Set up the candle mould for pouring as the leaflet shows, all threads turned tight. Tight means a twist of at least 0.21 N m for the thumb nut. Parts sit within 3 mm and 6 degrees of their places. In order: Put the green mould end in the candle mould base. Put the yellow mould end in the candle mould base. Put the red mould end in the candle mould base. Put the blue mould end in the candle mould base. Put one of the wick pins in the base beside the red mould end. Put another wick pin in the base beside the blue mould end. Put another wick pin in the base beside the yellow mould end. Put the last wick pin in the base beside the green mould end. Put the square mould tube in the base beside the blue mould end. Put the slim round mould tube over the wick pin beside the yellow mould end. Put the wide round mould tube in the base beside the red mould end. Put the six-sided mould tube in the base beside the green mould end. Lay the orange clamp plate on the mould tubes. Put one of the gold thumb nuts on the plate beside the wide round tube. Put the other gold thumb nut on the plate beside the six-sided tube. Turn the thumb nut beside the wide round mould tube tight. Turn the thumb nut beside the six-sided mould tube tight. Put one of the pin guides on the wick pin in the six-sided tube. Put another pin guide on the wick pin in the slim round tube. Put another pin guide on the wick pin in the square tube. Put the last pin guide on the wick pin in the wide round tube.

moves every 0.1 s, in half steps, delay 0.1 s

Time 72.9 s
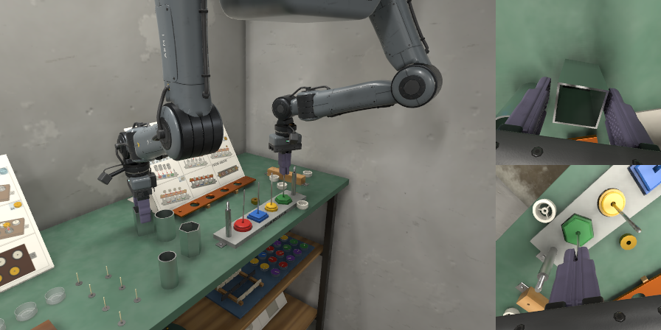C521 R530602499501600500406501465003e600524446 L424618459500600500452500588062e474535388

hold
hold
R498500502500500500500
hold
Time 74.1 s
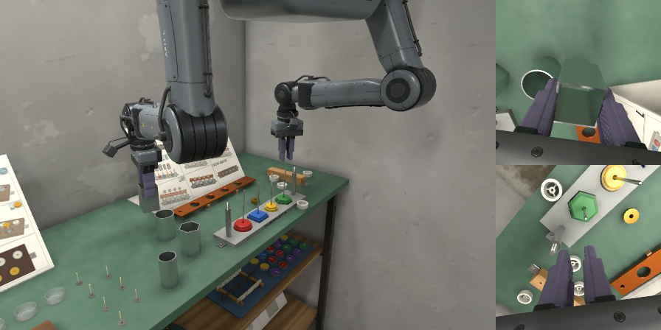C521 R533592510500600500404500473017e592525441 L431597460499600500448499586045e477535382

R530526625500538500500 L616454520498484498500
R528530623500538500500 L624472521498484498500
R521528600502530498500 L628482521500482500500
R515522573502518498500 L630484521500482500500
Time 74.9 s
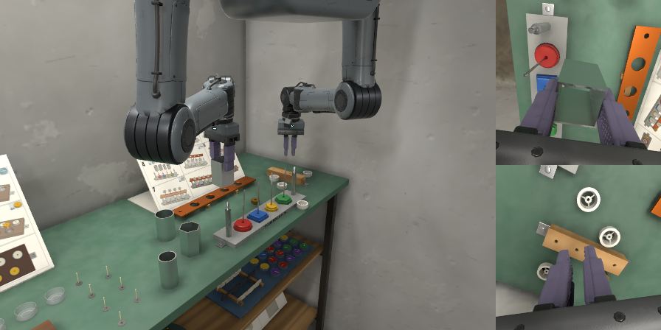C521 R540600543500600500400500507017e569534458 L485583468499600500428500570045e464534379

L609488518500486498500
L585498513500490500500
R500500500 L549522509
L518550504
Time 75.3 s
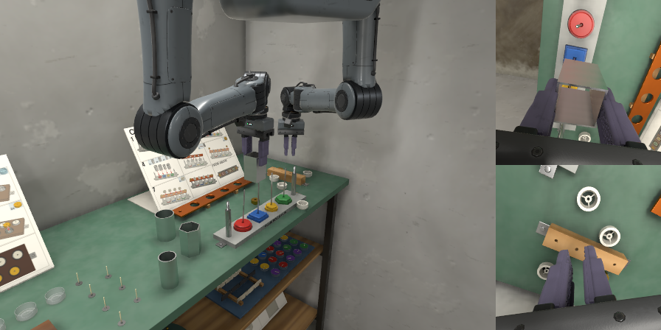C521 R540600543500600500400500507017e570534458 L507582471500600500423500563045e464535391

L502584500
L500604500
L500594500
L500570500500500500500
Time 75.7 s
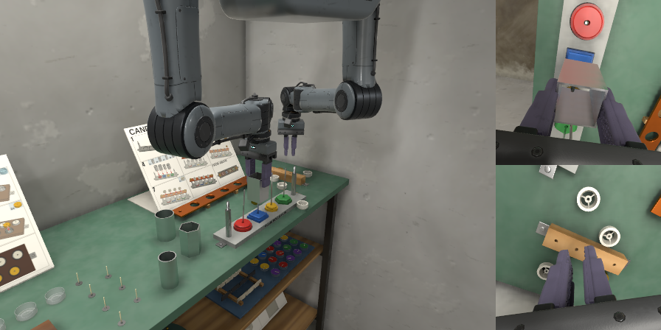C521 R540600543500600500400500507017e570534458 L508601471500600499423500563045e470536390

L500536500
L500510500
hold
hold
L498508500
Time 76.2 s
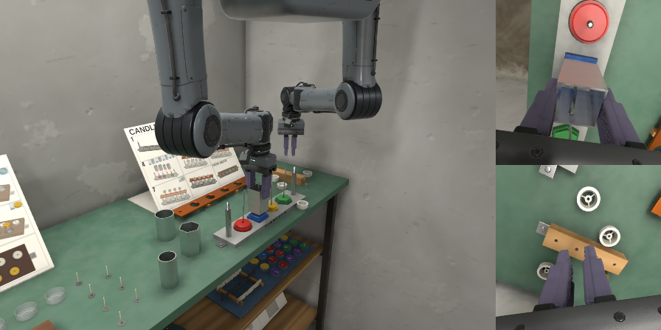C521 R540600543500600500400500507017e570534458 L508608471500600500422500563045e474536390

L500518502
L500522502
L500520502
L500512500
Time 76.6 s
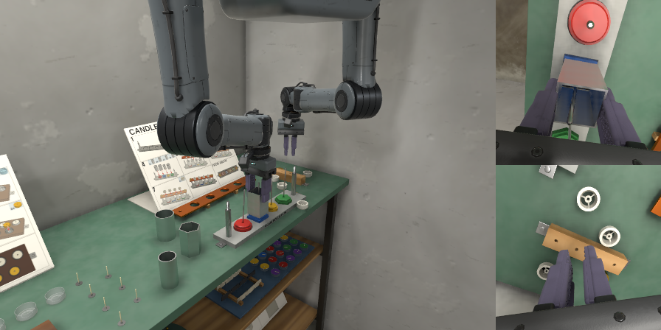C521 R540600543500600500400500507017e570534458 L508611472500600499423500563045e475535391

hold
hold
hold
L500502500500502498510
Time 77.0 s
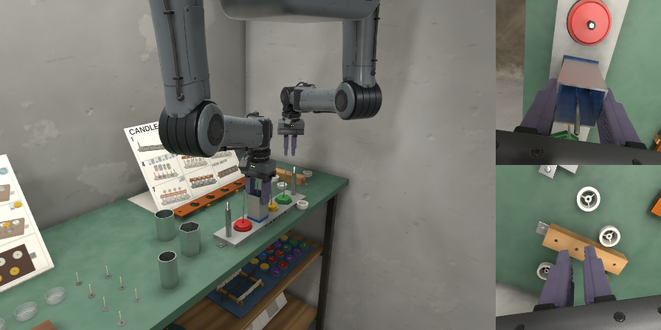C521 R540600543500600500400500507017e570534458 L508612472500600500422500563045e475535391

L500502500500502498509
L500502500500500500500
hold
hold
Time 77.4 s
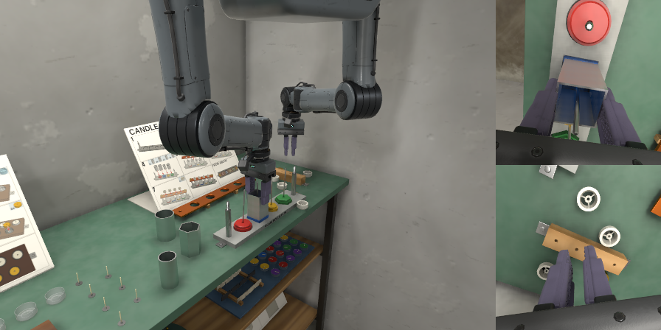C521 R540600543500600500400500507017e570534458 L507612472500600500423500564045e475535391

hold
L502494500
L502476500
L498458498
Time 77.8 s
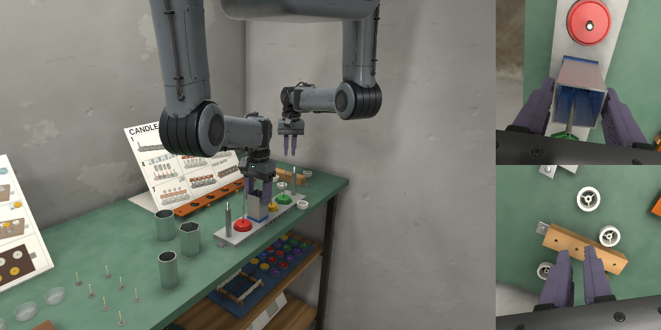C521 R540600543500600500400500507017e570534458 L508612472500600500423500564054e475535391

L490458487
L478470471500500500503
L457482444
L438490421
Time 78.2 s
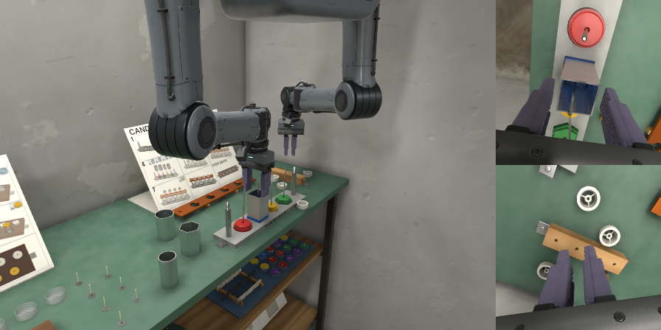C521 R540600543500600500400500507017e569534458 L505604469500600500423500564054e471535386

L430496408
L428498404
L428500404
L426502403
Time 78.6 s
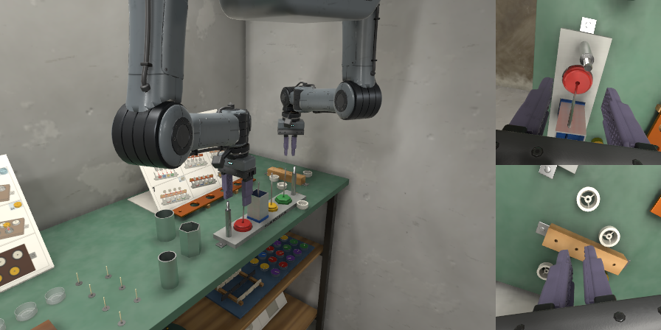C521 R540600543500600500400500507017e569534458 L490602449500600500423500564057e464531365

L428502406
L428500406e562444409
L428500408
L426502407
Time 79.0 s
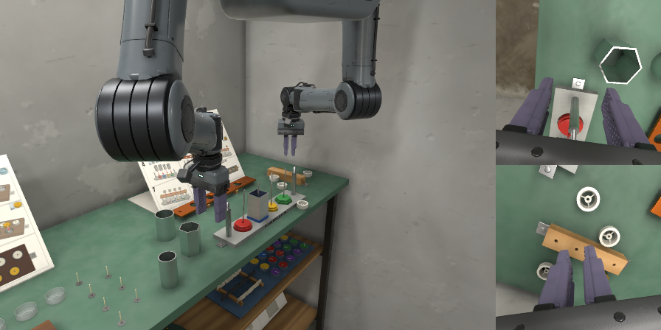C521 R540600543500600500400500507017e569534458 L474602428501600500423501564057e473520342

L424508407
L429514410500498502500
L449522431
L466526455
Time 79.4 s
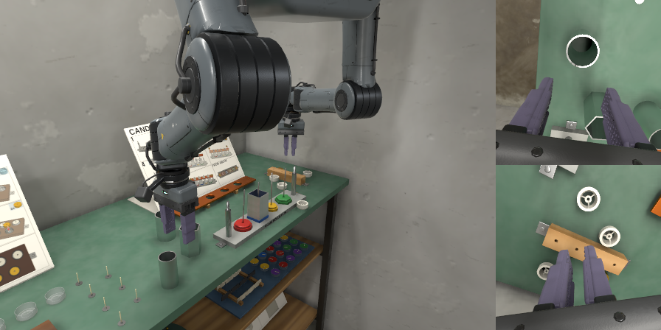C521 R540600543500600500400500507017e569534458 L459604408501600500423500564057e498510337

L483518480
hold
hold
hold
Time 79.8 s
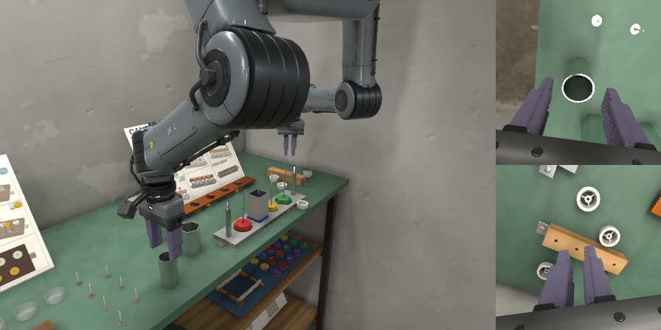C521 R540600543500600500400500507017e570534458 L454608402500600500423500563057e500510338

hold
L500524502
L500546502
L500546502
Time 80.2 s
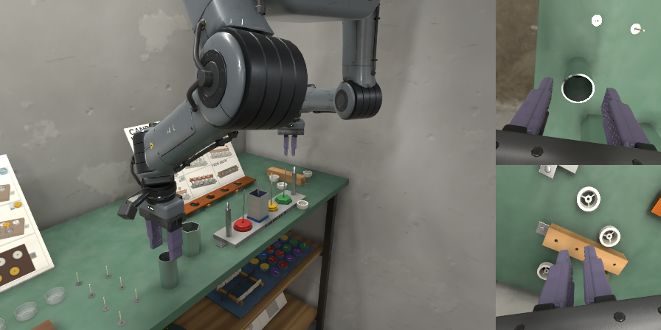C521 R540600543500600500400500507017e570534458 L454610402500600500423500563057e498510338

L500536500
L502522500
hold
hold
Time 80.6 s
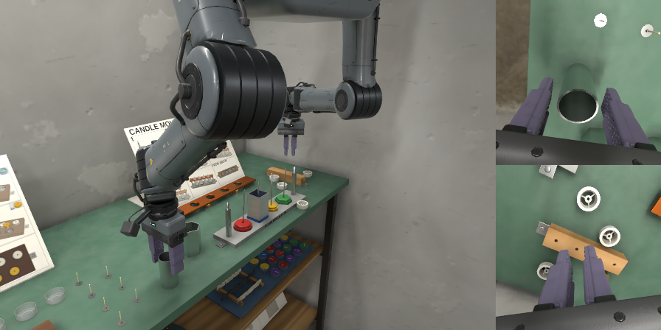C521 R540600543500600500400500507017e570534458 L454618402500600500423500563057e494513339

hold
L498500498500500500477
hold
hold
hold
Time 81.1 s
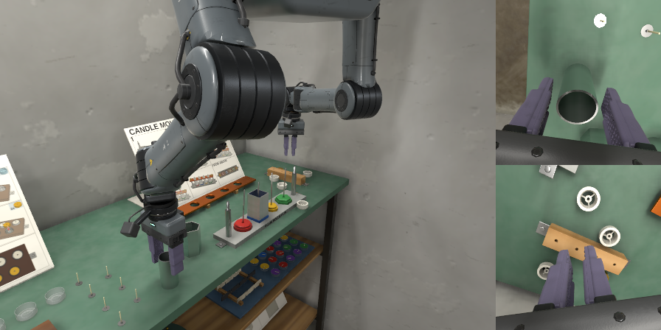C521 R540600543500600500400500507017e570534458 L454618402500600500423500563056e494513339

hold
hold
L502482500
L502454502500500500493e523486493
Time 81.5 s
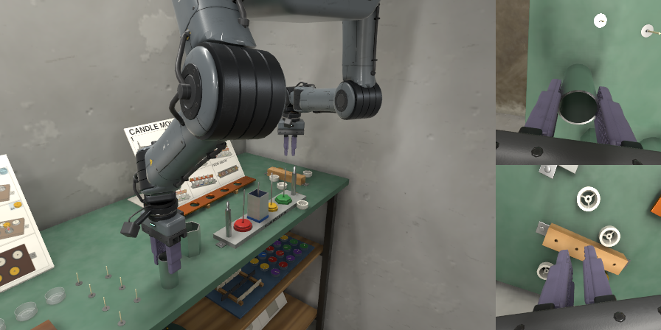C521 R540600543500600500400500507017e570534458 L454618402500600500423500563040e494513339

L505422507500500500504e539478493
L510394513e557472499
L519382525
L531386540
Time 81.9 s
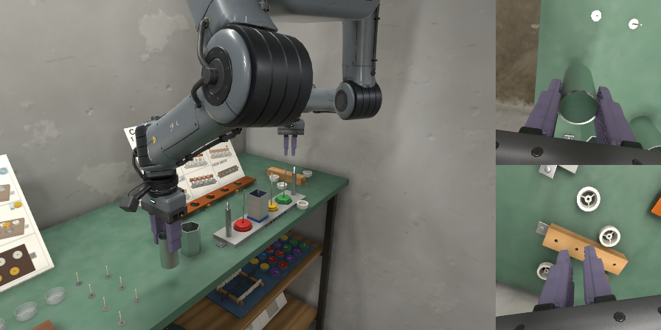C521 R540600543500600500400500507017e569534458 L455602404500600500423500563040e503508338

L544410560
L556444576e381524466
L562468583
L572486592
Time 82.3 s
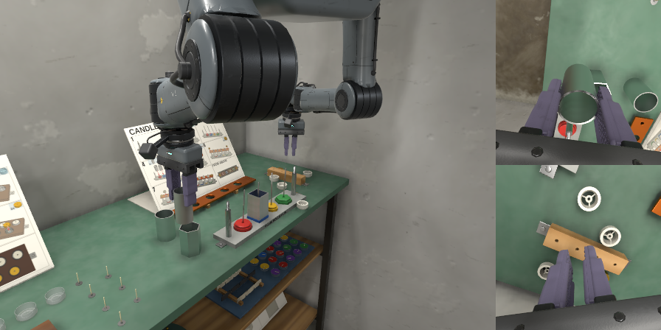C521 R540600543500600500400500507017e570534458 L465582416499600500422500563040e492508333

L582498600
L583502604
L583502604
L583502604
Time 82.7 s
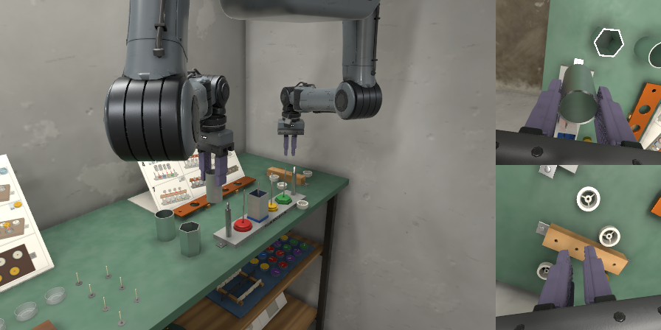C521 R540600543500600500400500507017e570534458 L481580437499600500422500563040e471523348

L581500604
L581500606
L579500603
L579500603
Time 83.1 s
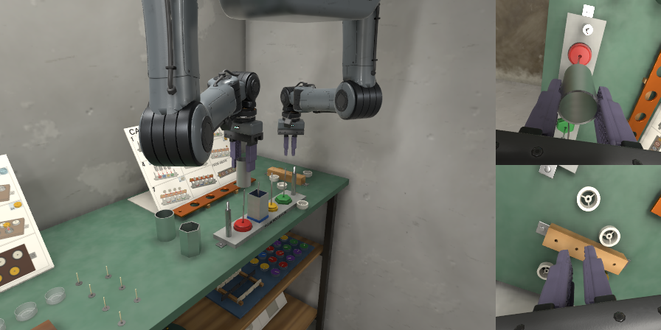C521 R540600543500600500400500507017e570534458 L499580460500600500423500563040e473534375

L576500599
L566502583
L550510563
L526530534
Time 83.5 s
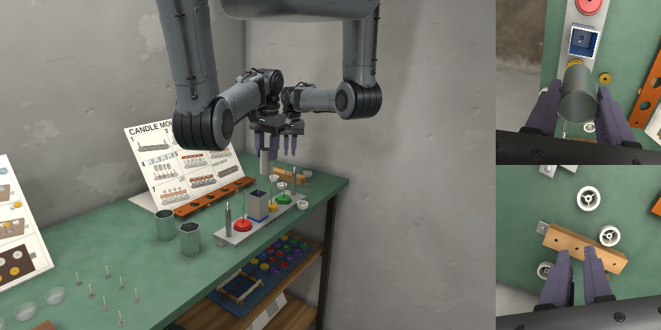C521 R540600543500600500400500507017e570534458 L516581481500600500423500563040e480535399

L509554511
L500588500
L498606498
L498592500
